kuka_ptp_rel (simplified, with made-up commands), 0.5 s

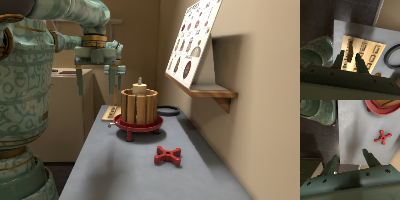R joints 124 53 -98 131 -117 116 -70, 394 -227 230, 4 -12 -99, 95 30 0, 76. L joints 102 75 -95 124 120 -104 -13, 414 339 131, 0 0 -100, 100 -7 0, 35. Torso joints 244. Base. Camera 485 -851 362, 10 96 -24, 99 -10 4

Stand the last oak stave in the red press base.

L: PTP_REL {A1 -0.26, A2 0.25, A3 0.10, A4 -0.10, A5 -0.26, A6 0.68, A7 -0.71}
L: GRIP(0.0)
